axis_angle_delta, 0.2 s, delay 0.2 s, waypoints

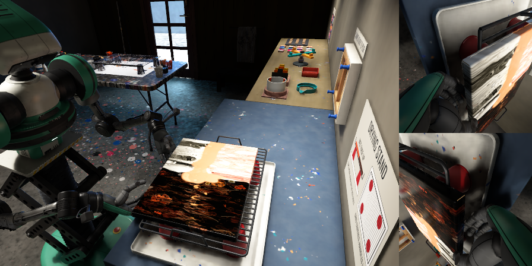R 528 -89 919, 48 85 22, 38 2 -92, 37, tips 16 21 124, 21 73 126, 4 72 125, -12 73 121, -28 75 109. L 523 105 922, 51 -84 19, -38 -2 92, 37, tips 15 -21 125, 21 -73 125, 4 -72 125, -13 -73 121, -27 -75 109. Base. Camera 915 -580 1480, -32 79 -52, 94 34 -5

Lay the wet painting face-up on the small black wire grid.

right position: -1.9 0.0 0.6; gripper: 3.7; thumb: 0.0 0.0 0.0; index: 0.0 0.0 0.0; middle: 0.0 -0.1 -0.1; ring: 0.0 0.0 0.0; little: 0.0 0.0 0.0
left position: -1.8 -0.1 0.6; rotation: -0.22 -0.69 -0.69 0.1; gripper: 3.6; thumb: 0.0 0.0 0.0; index: 0.0 0.0 0.0; middle: 0.0 0.0 0.0; ring: 0.0 0.0 0.0; little: 0.0 0.1 0.0
base: 0.0 -0.1 0.0
